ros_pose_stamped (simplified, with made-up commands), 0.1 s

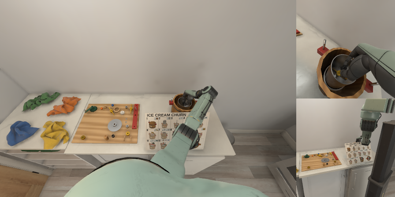R 511 -565 145, 4 16 -99, 96 -27 -1, 8, tips 19 37 149, 21 76 150, 8 54 76, -13 51 68. Base. Head -25 49. Camera 101 -34 872, 60 -28 -75, -43 -90 0
pose: {position: {x: 0.5112, y: -0.5655, z: 0.1451}, orientation: {x: -0.794, y: -0.602, z: -0.063, w: 0.053}}
gripper: {position: 0.0082}
thumb: {thumb_x: 0.0194, thumb_y: 0.0372, thumb_z: 0.1485}
index: {index_x: 0.0209, index_y: 0.0756, index_z: 0.1496}
middle: {middle_x: 0.0082, middle_y: 0.0536, middle_z: 0.0762}
ring: {ring_x: -0.0135, ring_y: 0.0507, ring_z: 0.0676}
base: {forward: 0.0000, left: 0.0000, turn_left: 0.000}
head: {pan: -0.443, tilt: 0.849}

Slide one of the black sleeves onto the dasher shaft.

pose: {position: {x: 0.5126, y: -0.5632, z: 0.1780}, orientation: {x: -0.795, y: -0.601, z: -0.061, w: 0.051}}
gripper: {position: 0.0111}
thumb: {thumb_x: 0.0195, thumb_y: 0.0344, thumb_z: 0.1485}
index: {index_x: 0.0204, index_y: 0.0786, index_z: 0.1496}
middle: {middle_x: 0.0081, middle_y: 0.0536, middle_z: 0.0761}
ring: {ring_x: -0.0134, ring_y: 0.0507, ring_z: 0.0675}
base: {forward: 0.0001, left: 0.0000, turn_left: 0.000}
head: {pan: -0.442, tilt: 0.849}
